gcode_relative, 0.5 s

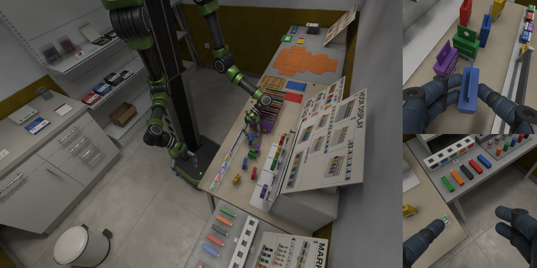R 430 -400 223, 60 -22 -77, -34 -94 0, 64, tips 0 -41 145, 12 40 146, -12 40 146. L 514 48 81, 37 -61 -70, -85 -52 0, 14, tips 0 15 145, 12 -16 147, -12 -17 146. Base. Camera 825 -608 996, -49 41 -77, 74 66 -12

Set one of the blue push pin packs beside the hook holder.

T1 G91 G1 X0.0 Y0.0 Z0.0 A0.0 B0.0 C0.0 S64.4
T2 G91 G1 X0.0 Y-0.9 Z-6.8 A-0.2 B-0.5 C1.0 S0.0
